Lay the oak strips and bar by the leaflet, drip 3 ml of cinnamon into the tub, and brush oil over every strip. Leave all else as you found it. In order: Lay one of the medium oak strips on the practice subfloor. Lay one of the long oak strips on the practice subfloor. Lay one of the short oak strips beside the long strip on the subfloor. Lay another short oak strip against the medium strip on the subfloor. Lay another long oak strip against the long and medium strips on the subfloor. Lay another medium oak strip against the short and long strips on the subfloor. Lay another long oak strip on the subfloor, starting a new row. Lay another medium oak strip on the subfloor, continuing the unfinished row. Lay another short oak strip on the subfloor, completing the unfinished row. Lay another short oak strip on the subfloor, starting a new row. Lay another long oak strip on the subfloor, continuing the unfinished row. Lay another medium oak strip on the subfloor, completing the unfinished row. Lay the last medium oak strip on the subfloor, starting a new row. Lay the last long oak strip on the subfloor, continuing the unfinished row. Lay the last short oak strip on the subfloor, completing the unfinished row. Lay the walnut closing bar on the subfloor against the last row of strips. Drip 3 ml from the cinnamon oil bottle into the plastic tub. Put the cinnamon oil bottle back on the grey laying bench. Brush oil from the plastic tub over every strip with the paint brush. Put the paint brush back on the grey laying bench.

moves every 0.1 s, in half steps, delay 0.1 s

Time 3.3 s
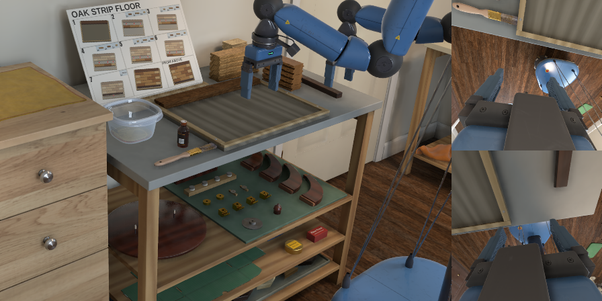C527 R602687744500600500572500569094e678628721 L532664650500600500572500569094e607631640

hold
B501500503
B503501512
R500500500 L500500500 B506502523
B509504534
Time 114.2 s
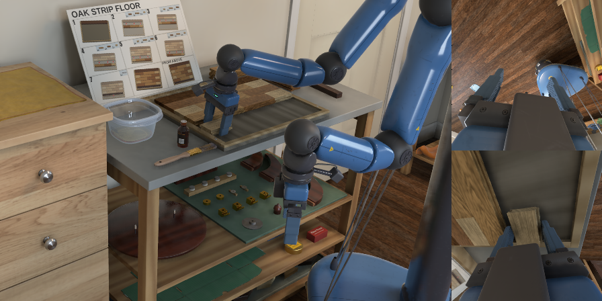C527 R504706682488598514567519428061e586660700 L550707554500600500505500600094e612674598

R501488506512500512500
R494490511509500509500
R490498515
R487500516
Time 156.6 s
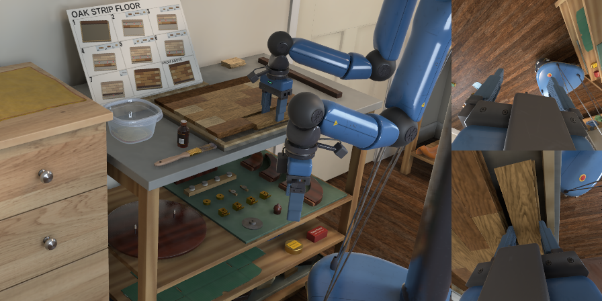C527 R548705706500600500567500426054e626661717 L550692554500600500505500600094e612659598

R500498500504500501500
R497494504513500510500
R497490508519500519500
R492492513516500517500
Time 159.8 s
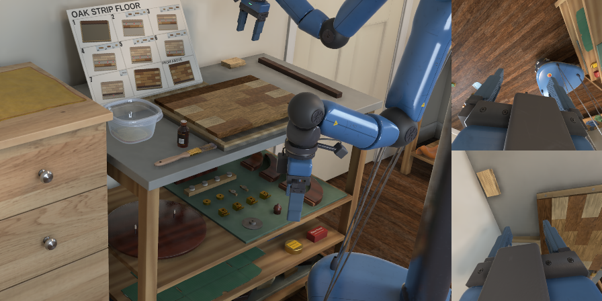C527 R526667796487599511568517429066e593647746 L550692554500600500505500600094e612659598

R480482606494500487500
R480482606493500491500
R479484600495498493500
R480484594497498495500
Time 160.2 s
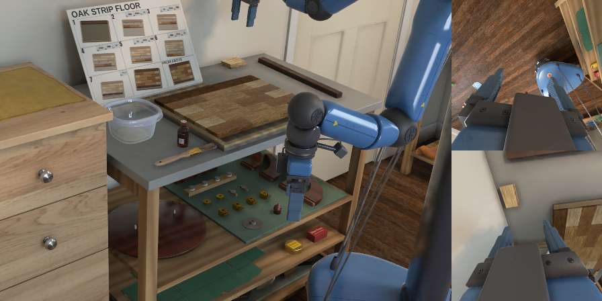C527 R521663819496600504570506429066e582630763 L550692554500600500505500600094e612659598

R481486582498500498500
R483488570500500500500
R489492543
R496496516
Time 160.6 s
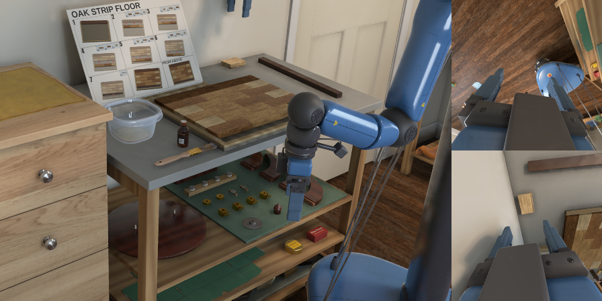C527 R518660837498600502571503429066e575607777 L550692554500600500505500600094e612659598

hold
R498498500500500500500
hold
hold
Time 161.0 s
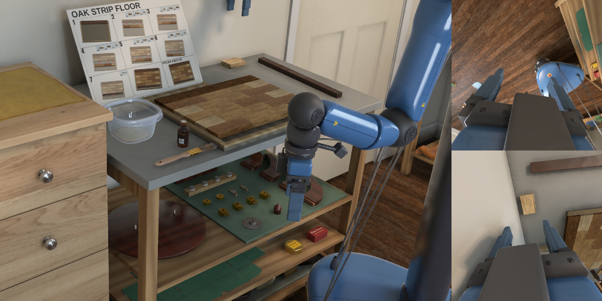C527 R517660837498600503571503429066e575604779 L550692554500600500505500600094e612659598

hold
hold
R500502498 L500502500
R500508498e500512498 L500508500e500510500
R500520500e500524500 L500520500e500522500
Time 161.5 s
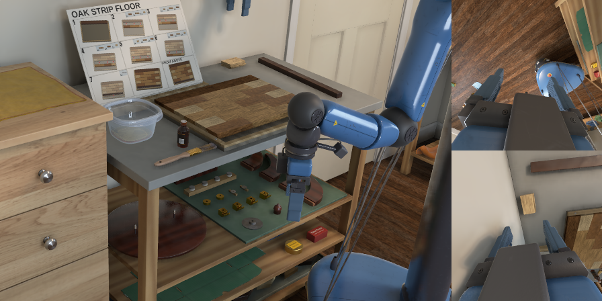C527 R517660837498600503571503429066e575604779 L550692554500600500505500600094e612659598

R500534500e500536500 L500532500e500534500
R500544500e500540500 L500542500e500540500
R500552500e500542500 L500552500e504542503
R500546502e500540500 L500548500e502540502
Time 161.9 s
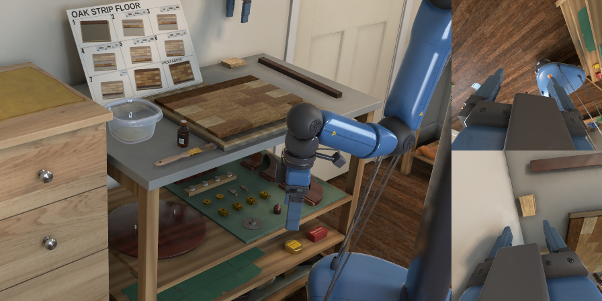C527 R517668837498600502571503429066e575611778 L550700554500600500505500600094e612666598

R500538500e500540500 L502540500e500540500
R500536500e500542500 L500536498e500540500
R500542500e500542500 L500542498e500542500
R500542500e500544500 L500542500e500542500
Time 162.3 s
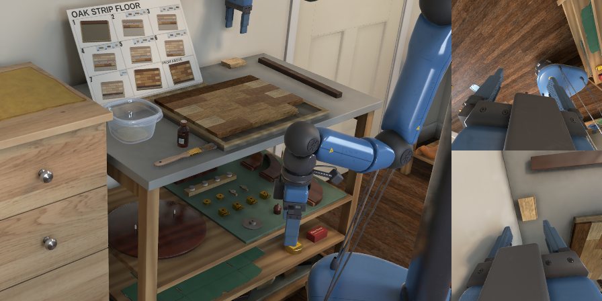C527 R517678837498600503571504429066e575620778 L550710554500600500505500600094e612675599

R500542500e500544500 L500542500e500542500
R502542500e500544500 L500542500e500542500
R502540500e500542500 L500542500e500542500
R500540500e500542500 L500540500e500542500
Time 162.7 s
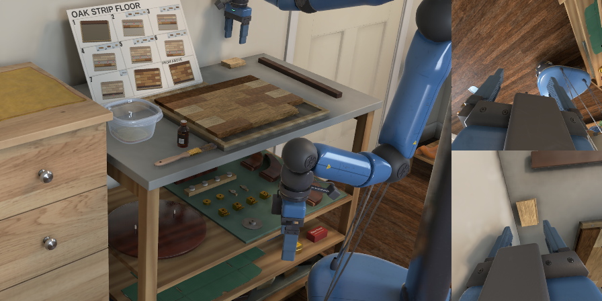C527 R517688837498600503571503429066e575629778 L550719554500600500505500600094e612684599

R500540500e500542500 L500540500e500542500
R500536500e500542500 L500536500e500542500
R500524500e500538500 L500524500e498538498
R500510500 L502510500
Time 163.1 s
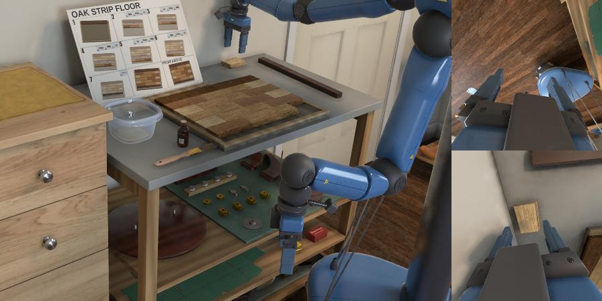C527 R517696837498600503571503429066e575639778 L550728554500600500505500600094e612694599

hold
hold
L500502500
hold
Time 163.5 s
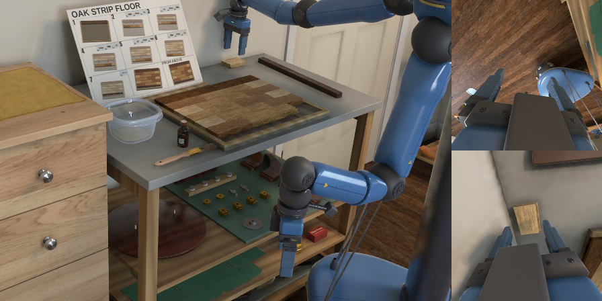C527 R517697837498600503571504429066e575641779 L550729554500600500505500600094e612696598

R500502500
R500518500
R498542498
R498548498
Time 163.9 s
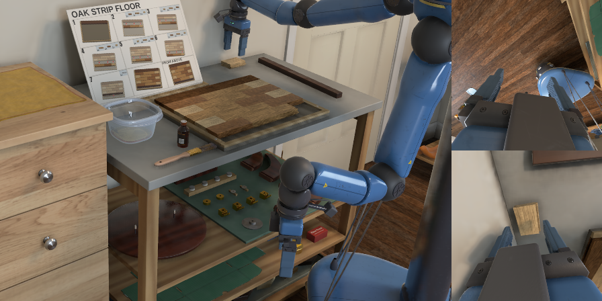C527 R517699837498600503571503429066e575641779 L550730554500600500505500600094e612696598

R500542500
R500526500
hold
R500500500
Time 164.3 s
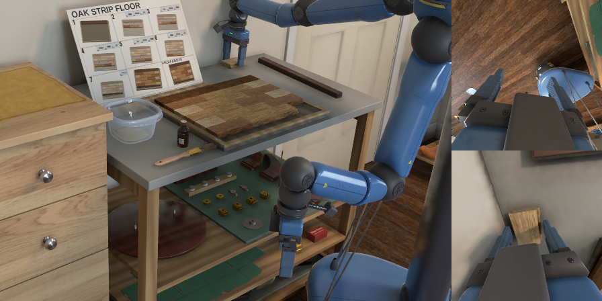C527 R517708837498600502571503429066e574639779 L550730554500600500505500600094e612696598

R502500500500502500460
R502500500500502500460
R500498500500500500460
hold
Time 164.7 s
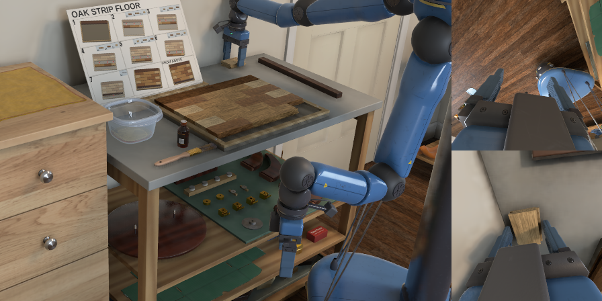C527 R517708837498600503570503429066e574640779 L550730554500600500505500600094e612696598

R500500500500500500460
R500500500500500500490
R500500500500500500490
R500500500500500500490
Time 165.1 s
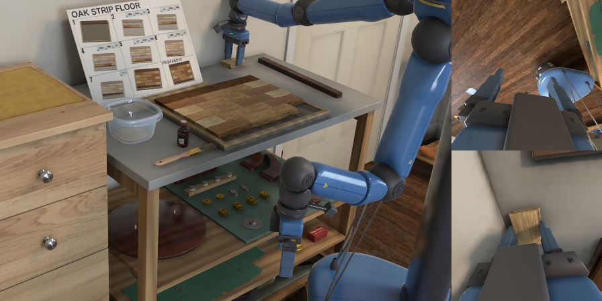C527 R517708837498600503570503429050e574639779 L550730554500600500505500600094e612696598

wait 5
R500492500e502498498 L500492500e500492500
R500478500e502486498 L500478500e500480500
R500464500e500470500 L500464500e500466500
R502454498e502464498 L502456498e498460500
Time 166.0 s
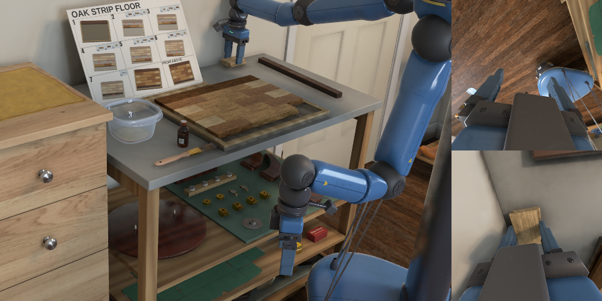C527 R517706837498600503570504429050e574638779 L550727554500600500505500600094e612694598

R502448500e502464498 L502450498e498458498
R500454500e502462500 L500454500e498460500
R500460500e500462500 L500460500e500460500
R500462500e500464500 L500462500e500460500
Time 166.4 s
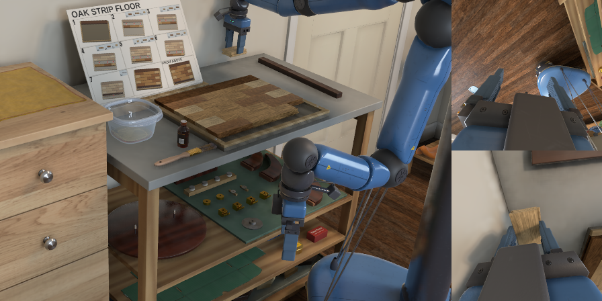C527 R517696837498600503570504429050e574630779 L550717554500600500505500600094e611685598

R500460500e500462500 L500460500e500460500
R502460498e500462500 L500460500e500460500
R502458500e500460500 L502460500e500460500
R500460500e500460500 L502462500e502460500
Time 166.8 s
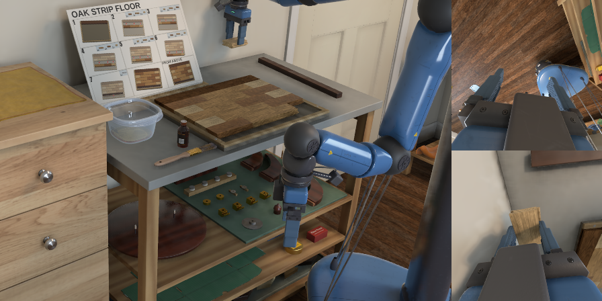C527 R517687837498600503570503429050e574621778 L550708554500600500505500600094e611676598

R500460500e500460500 L500460500e500460500
R500460500e500460500 L500460500e500460500
R500460500e500460500 L500462500e500460500
R500462500e500462500 L500462500e500460500
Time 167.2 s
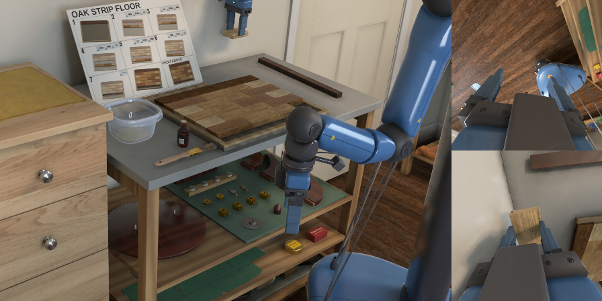C527 R517678837498600503570503429050e574612779 L550699554500600500505500600094e611667598

R500468500e500460500 L500468500e502462502
R500478500e500464502 L500480500e504468503
Re500480500 L502492500e504484503
R500498500
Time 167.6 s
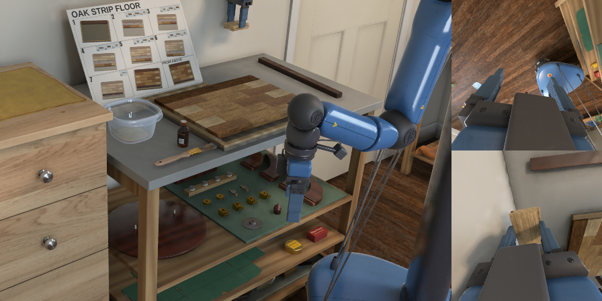C527 R517671837498600503570503429050e574603779 L550693554500600500505500600094e611659598

hold
hold
hold
R509498483
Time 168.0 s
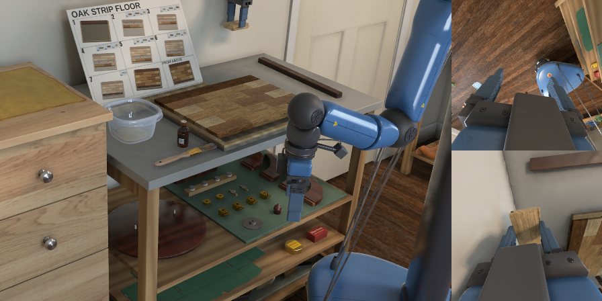C527 R517671837498600502570503429050e574603779 L550693554500600500505500600094e612659598

R519502467
R524506459
R528506452
R536508435
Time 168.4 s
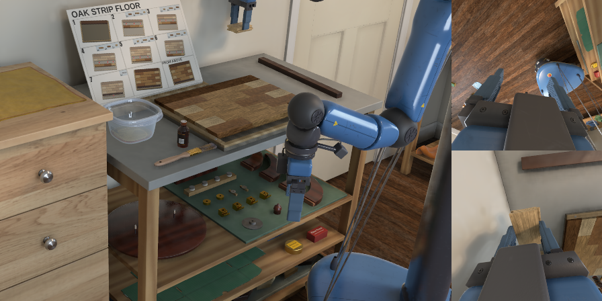C527 R521672830497600503570504429050e578617773 L550692554500600500505500600094e612659598

R545510420500502500500
R548510410502502502500
R551512407503500505500
R553514405505500507500
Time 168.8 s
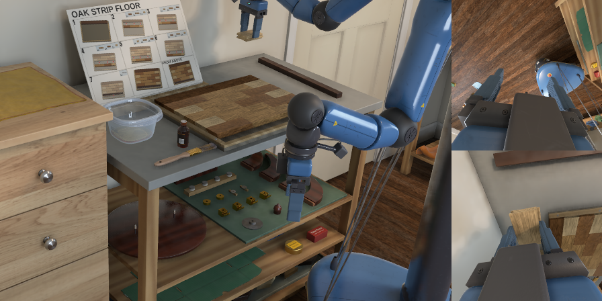C527 R531674812495600505570507428050e588637760 L550692554500600500505500600094e612659598

R553514407507502509500
R551516407507502509500
R551520407505500509500
R551522405503500507500
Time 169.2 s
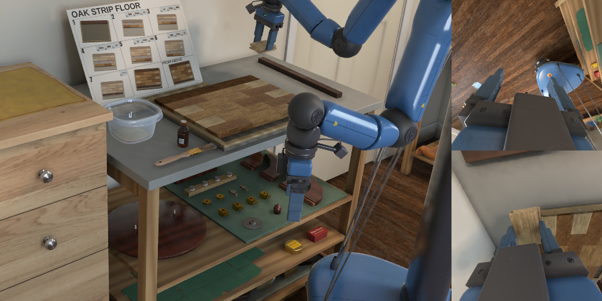C527 R542677792488599510568515428050e603653743 L550692554500600500505500600094e612659598

R551524405
R551526407498502500500
R553528407494502499500
R553530405493500495500
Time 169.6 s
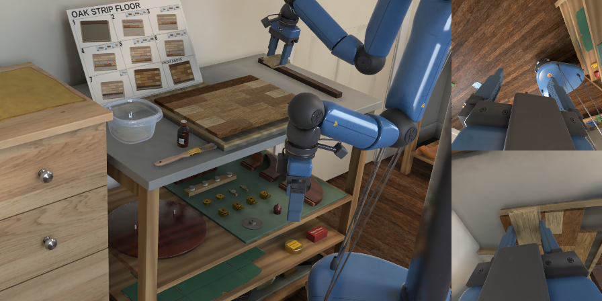C527 R554682771486598511567517428050e620660727 L550692554500600500505500600094e612659598

R553532405493500493500
R553534407493502491500
R553534407493502491500
R553534407493500491500
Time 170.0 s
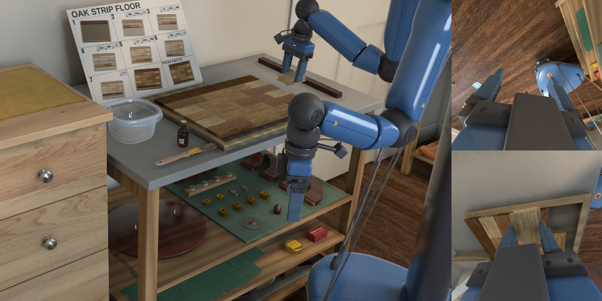C527 R566690750492599506567510427050e636661717 L550692554500600500505500600094e612659598

R552534413493500493500
R538534435495500495500
R522532461497500495500
R509522481
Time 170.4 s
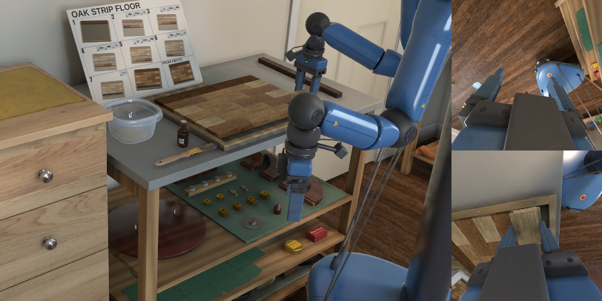C527 R575697734497600503568505427050e651660713 L550692554500600500505500600094e612659598

R503508492
R502502498
hold
R500500500
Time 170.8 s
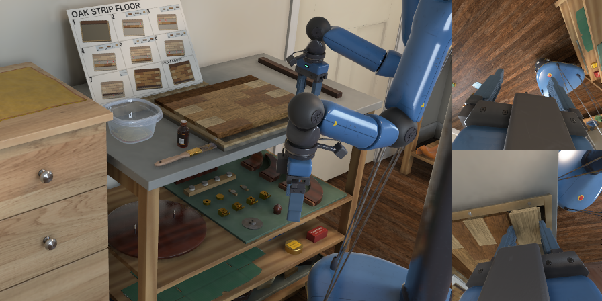C527 R576699732498600502568503427050e653659713 L550692554500600500505500600094e612659598

hold
hold
R498510498
R497520495502500500500
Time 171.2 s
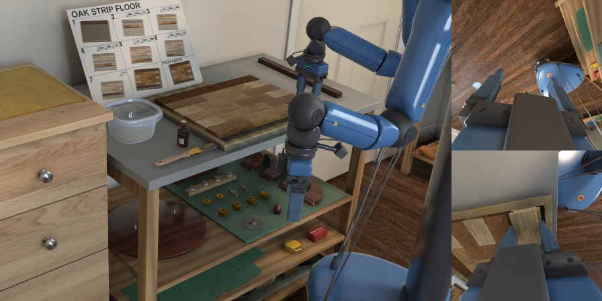C527 R576699732497600502568504427050e653659713 L550692554500600500505500600094e612659598

R493516495
R491506493500500500500
R495506495
R498512498
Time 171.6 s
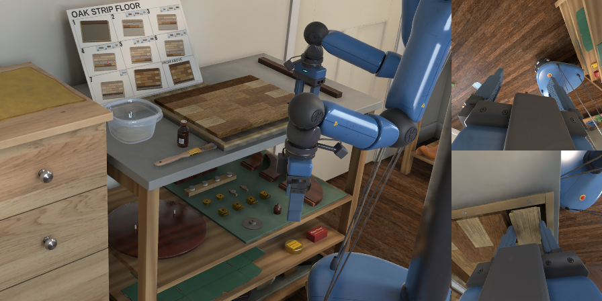C527 R575702731498600503567504426050e653659714 L550692554500600500505500600094e612659598

R500512500
R500510500500500500510
R500506500500500500507
hold
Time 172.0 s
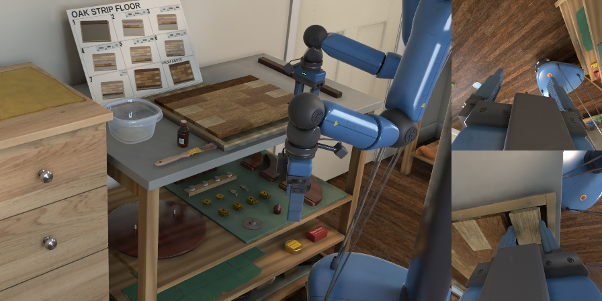C527 R575705731498600503567504426050e654659714 L550692554500600500505500600094e612659598

hold
hold
hold
R500498500502500502500
R499494504511500510500
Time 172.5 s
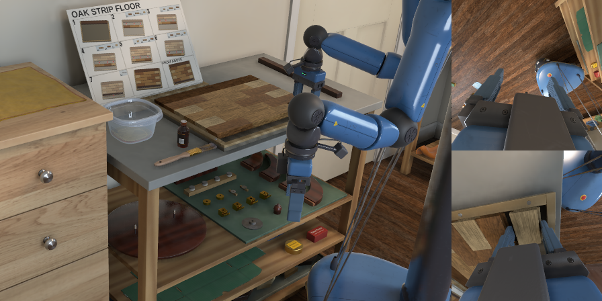C527 R575705731498600503568504426057e654659714 L550692554500600500505500600094e612659598

R497490508520500517500
R490492513514500514500
R485496516
R485500518
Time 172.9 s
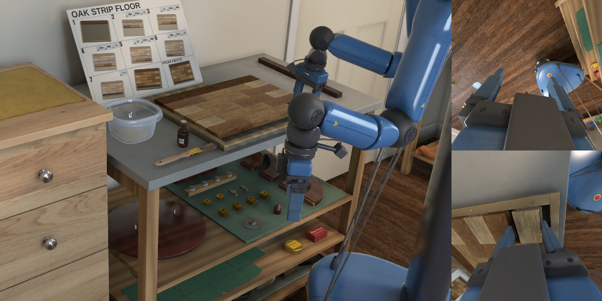C527 R574703733488599512567517427057e659658715 L550692554500600500505500600094e612659598

R486500514 L498500500
hold
hold
hold
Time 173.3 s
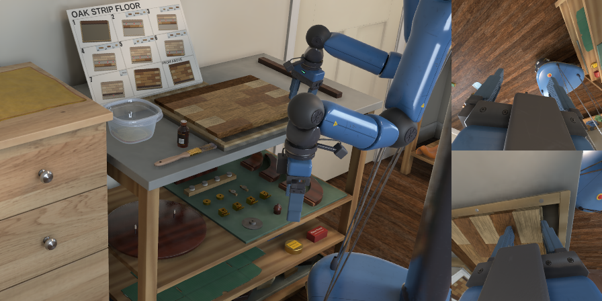C527 R571703735489599512567517427058e656659714 L550692554500600500505500600094e612659598

R497500504
R498500502
R503500496
R507498491
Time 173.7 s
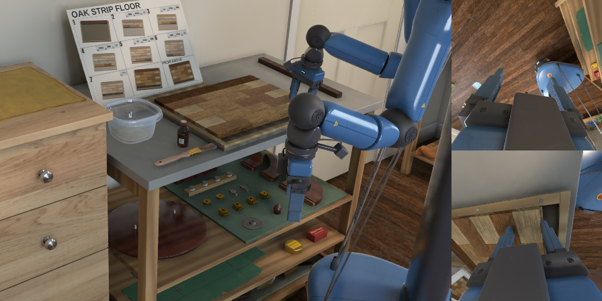C527 R571704735489599512567517427058e656659714 L550692554500600500505500600094e612659598

R509492491
R507484497502498500503
R507476509500490498500
R508474528500480498500
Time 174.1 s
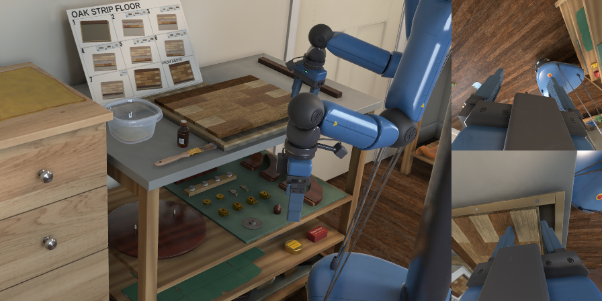C527 R573702734488598513567518428057e658658714 L550692554500600500505500600094e612659598

R512480554499462496500
R516488579499446492500
R518490594501438492500
R519492600501434492500
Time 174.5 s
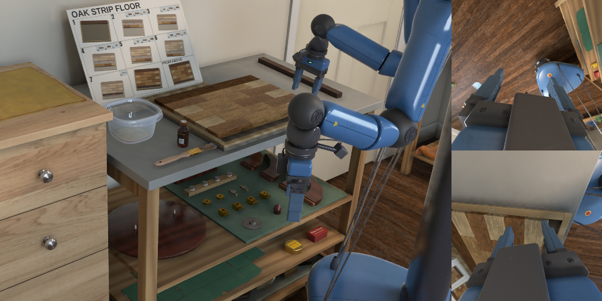C527 R575697745488599509585515449060e653659710 L550692554500600500505500600094e612659598

R532492598500432490500
R549494590500428488500
R555494587502424490500
R553494591503424490500
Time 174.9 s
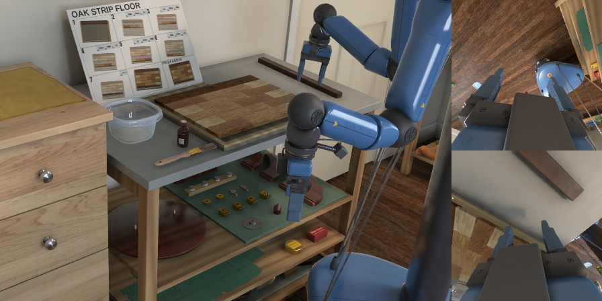C527 R582696766492600503600509499060e641661710 L550692554500600500505500600094e612659598

R543496590503430490500
R534498582505438491500
R525500562503452492500
R514504541501468494500
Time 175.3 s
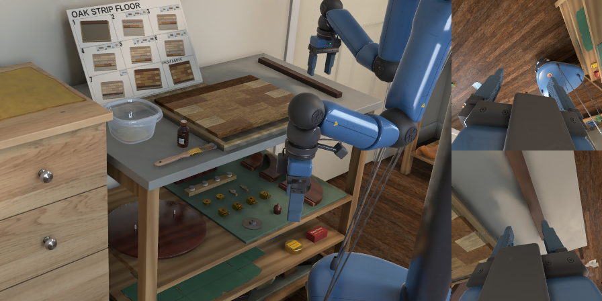C527 R592695786496600502587502550060e633661719 L550692554500600500505500600094e612659598

R509504522501482496500
R504502511
hold
hold
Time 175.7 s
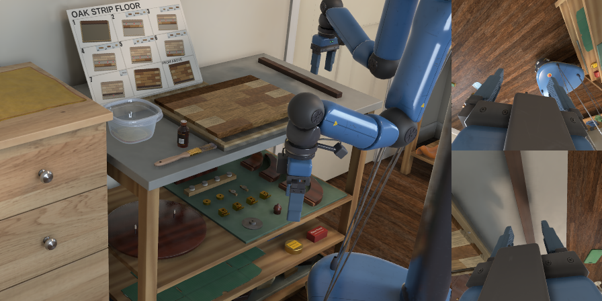C527 R594695792498600501578500563060e631661724 L550692554500600500505500600094e612659598

R500500500
hold
hold
R483504522500500500490
R465510543
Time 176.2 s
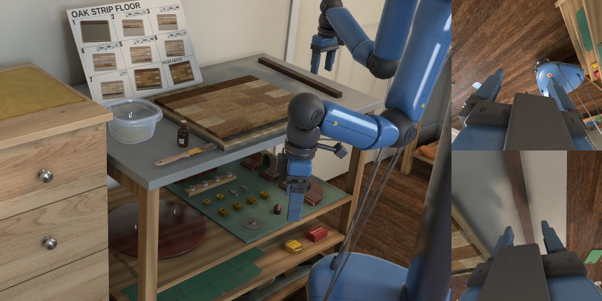C527 R594696792499600502578500563060e631661724 L550692554500600500505500600094e612659598

R453512556498500498500
R448514561
R448516563
R453518558500500500500
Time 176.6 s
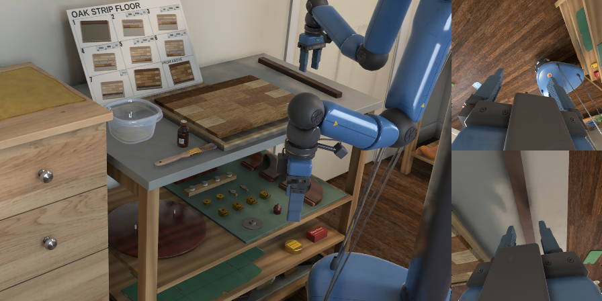C527 R583699805500600501578500563050e624659736 L550692554500600500505500600094e612659598

R468528540
R483536520500500502490
R493532507
R498522502
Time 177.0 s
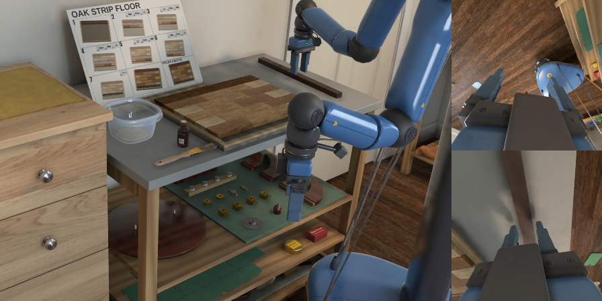C527 R577706812500600500578500563040e618656744 L550692554500600500505500600094e612659598

R500512500
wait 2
R500500498500500500460
hold
R500498500
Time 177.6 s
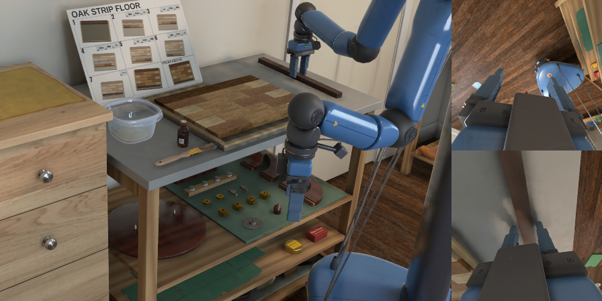C527 R577708812499600500578500563040e618656744 L550692554500600500505500600094e612659598

hold
hold
hold
hold
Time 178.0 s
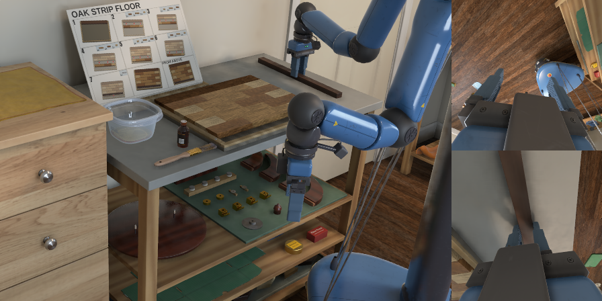C527 R577708812499600500578500563027e618656744 L550692554500600500505500600094e612659598

hold
R498478488500494500500
R492460471500488500500
R485466441500476500500
R481480414500466500500
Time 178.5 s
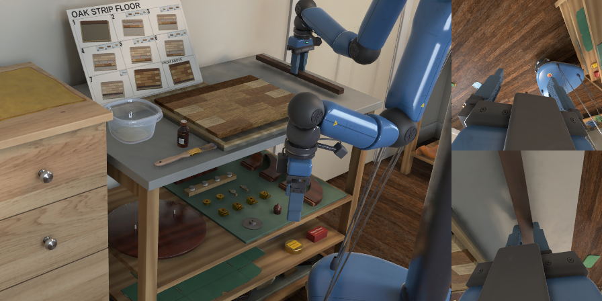C527 R576703808499600500573500568027e619657742 L550692554500600500505500600094e612659598

R476486403500462502500
R474488403500460502500
R474490403500460500500
R476490403498462500500
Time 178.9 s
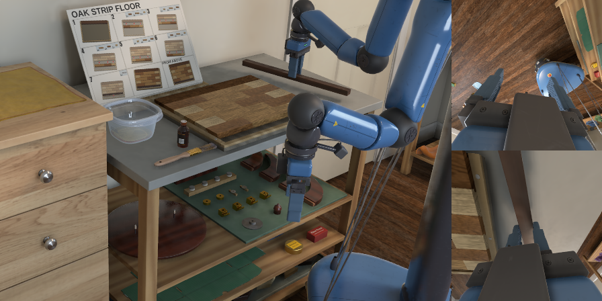C527 R570700787499600501550500587027e623660730 L550692554500600500505500600094e612659598

R476490403498460502500
R475490401500460502500
R474490403500462502500
R474492403498460502500
